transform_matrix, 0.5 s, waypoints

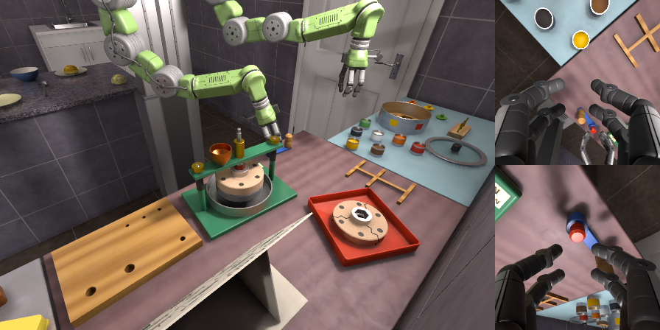R 476 158 80, 25 30 -92, -77 64 0, 35, tips 18 -26 147, 18 25 147, -18 26 147, -18 -26 147. L 596 410 251, 0 0 -100, 75 -66 0, 31, tips 18 24 147, 18 -24 147, -18 -24 147, -18 24 147. Base. Camera 1062 -489 590, -61 52 -59, 65 76 1
right matrix: -0.589 -0.769 0.248 0.476 -0.710 0.639 0.295 0.158 -0.386 -0.003 -0.923 0.080; gripper: 0.035; thumb: 0.018 -0.026 0.147; index: 0.018 0.025 0.147; middle: -0.018 0.026 0.147; ring: -0.018 -0.026 0.147
left matrix: 0.658 0.753 0.005 0.596 0.753 -0.658 -0.002 0.410 0.002 0.005 -1.000 0.251; gripper: 0.031; thumb: 0.018 0.024 0.147; index: 0.018 -0.024 0.147; middle: -0.018 -0.024 0.147; ring: -0.018 0.024 0.147
base: 0.000 0.000 0.000

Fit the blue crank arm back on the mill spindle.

right matrix: -0.589 -0.769 0.247 0.476 -0.706 0.639 0.305 0.158 -0.392 0.006 -0.920 0.049; thumb: 0.018 -0.025 0.147; index: 0.018 0.026 0.147
left matrix: 0.658 0.753 0.005 0.597 0.753 -0.658 -0.002 0.410 0.002 0.005 -1.000 0.251
